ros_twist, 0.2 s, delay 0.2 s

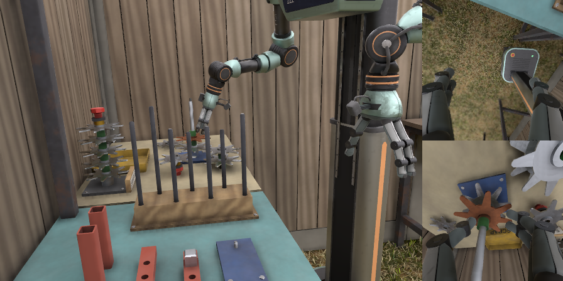R 344 -366 137, 32 -18 -93, 41 91 -4, 52, tips 0 -38 146, 12 32 147, -12 31 146. L 203 363 188, 0 0 -100, 0 -100 0, 126, tips 0 75 145, 12 -74 147, -12 -74 147. Base. Camera 755 866 422, -33 -91 -25, -93 36 -5

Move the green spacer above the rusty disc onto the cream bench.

right_twist: {linear: {x: 0.046, y: -0.065, z: -0.023}, angular: {x: 0.05, y: -0.06, z: -0.20}}
right_gripper: {position: 0.037}
right_thumb: {thumb_x: 0.000, thumb_y: 0.012, thumb_z: -0.001}
right_index: {index_x: 0.000, index_y: 0.007, index_z: 0.004}
right_middle: {middle_x: 0.000, middle_y: 0.006, middle_z: 0.004}
left_twist: {linear: {x: 0.000, y: 0.000, z: 0.000}, angular: {x: 0.00, y: 0.00, z: 0.00}}
left_gripper: {position: 0.126}
left_thumb: {thumb_x: 0.000, thumb_y: 0.000, thumb_z: 0.000}
left_index: {index_x: 0.000, index_y: 0.000, index_z: 0.000}
left_middle: {middle_x: 0.000, middle_y: 0.000, middle_z: 0.000}
cmd_vel: {linear: {x: 0.000, y: 0.000}, angular: {z: 0.00}}
